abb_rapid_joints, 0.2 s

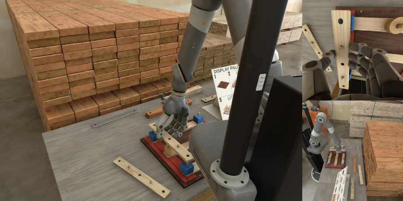R joints -24 21 -3 141 24 24 58, 358 164 102, -6 15 -99, 31 -94 -16, 34, tips 0 -60 177, 30 -3 168, 0 -3 168, -30 -3 168. Torso joints 855. Base. Camera -392 428 701, 85 -20 -48, -23 -97 0
MoveAbsJ [-24.3,21.4,-2.9,140.6,24.1,23.7,58.5], vmax, fine, tool0;
g_MoveTo 33.7;
Set_thumb [0.0,-59.7,176.8];
Set_index [30.3,-2.6,167.8];
Set_middle [0.0,-2.6,167.9];
Set_ring [-30.3,-2.7,167.7];
Set_torso [855.1];
Set_base [0.0,0.0,0.0];

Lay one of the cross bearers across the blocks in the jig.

MoveAbsJ [-24.3,21.9,-2.6,141.0,24.9,22.3,58.5], vmax, fine, tool0;
g_MoveTo 18.9;
Set_thumb [0.0,-40.4,176.0];
Set_index [30.3,-10.5,163.2];
Set_middle [0.0,-9.2,164.6];
Set_ring [-30.3,-9.8,163.8];
Set_base [0.2,0.0,0.0];
